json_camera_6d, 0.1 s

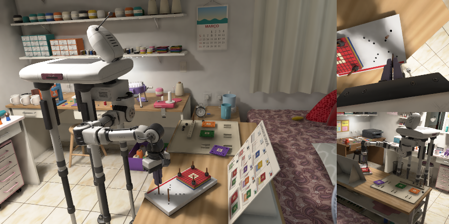R -43 293 1059, 5 94 34, -75 26 -61, 5. Base. Camera 723, -5 -94 -34
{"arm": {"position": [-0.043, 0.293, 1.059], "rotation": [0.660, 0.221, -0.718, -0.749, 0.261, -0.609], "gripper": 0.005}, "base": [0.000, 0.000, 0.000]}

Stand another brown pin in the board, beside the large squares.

{"arm": {"position": [-0.043, 0.303, 1.063], "rotation": [0.661, 0.222, -0.717, -0.749, 0.261, -0.609], "gripper": 0.000}, "base": [0.000, 0.000, 0.000]}
